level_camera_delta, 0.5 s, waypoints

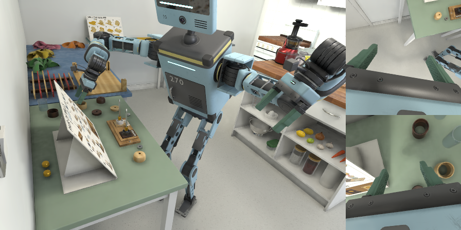R -430 554 1075, -44 87 -21, -45 -2 89, 71. L 302 289 561, -51 86 -3, -6 0 100, 110. Base. Camera 678, 5 49 87, 99 -11 0

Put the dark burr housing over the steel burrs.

R350565508500507500500 L500500500 B500500500
